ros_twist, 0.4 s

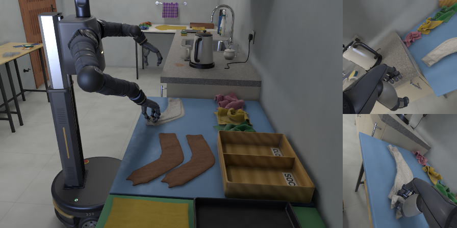R 363 -232 20, 3 1 -100, 86 51 3, 3, tips 16 41 122, 21 57 125, 4 59 124, -13 56 121, -28 58 109. L 409 188 197, 0 0 -100, -99 10 0, 52, tips 15 -13 124, 21 -80 125, 4 -81 125, -13 -81 122, -28 -83 109. Base. Camera 291 -1519 670, 13 89 -43, 99 -13 2

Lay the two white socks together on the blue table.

right_twist: {linear: {x: 0.011, y: 0.005, z: 0.051}, angular: {x: -0.23, y: 0.39, z: 0.00}}
right_gripper: {position: 0.000}
right_thumb: {thumb_x: 0.000, thumb_y: 0.006, thumb_z: -0.002}
right_index: {index_x: 0.000, index_y: 0.000, index_z: 0.000}
right_middle: {middle_x: 0.000, middle_y: -0.005, middle_z: 0.002}
right_ring: {ring_x: 0.000, ring_y: -0.003, ring_z: 0.000}
right_little: {little_x: 0.000, little_y: -0.002, little_z: 0.000}
left_twist: {linear: {x: 0.000, y: 0.000, z: 0.000}, angular: {x: 0.00, y: 0.00, z: 0.00}}
left_gripper: {position: 0.052}
left_thumb: {thumb_x: 0.000, thumb_y: 0.000, thumb_z: 0.000}
left_index: {index_x: 0.000, index_y: 0.000, index_z: 0.000}
left_middle: {middle_x: 0.000, middle_y: 0.000, middle_z: 0.000}
left_ring: {ring_x: 0.000, ring_y: 0.000, ring_z: 0.000}
left_little: {little_x: 0.000, little_y: 0.000, little_z: 0.000}
cmd_vel: {linear: {x: 0.000, y: 0.000}, angular: {z: 0.000}}
